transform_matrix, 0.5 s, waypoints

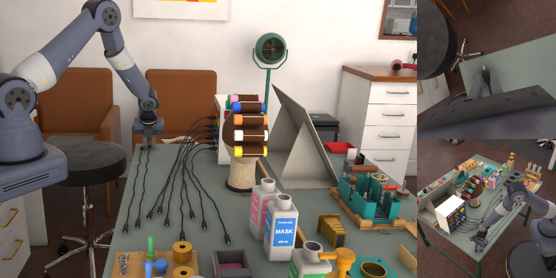R 598 13 15, 29 26 -92, 67 -74 0, 19. Base. Camera -439 -1042 545, 76 56 -32, 60 -80 4
matrix: 0.684 0.671 0.288 0.598 0.617 -0.742 0.263 0.013 0.390 -0.002 -0.921 0.015; gripper: 0.019
base: 0.000 0.000 0.000

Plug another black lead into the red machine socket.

matrix: 0.684 0.670 0.289 0.599 0.616 -0.742 0.262 0.012 0.390 -0.002 -0.921 0.015; gripper: 0.000
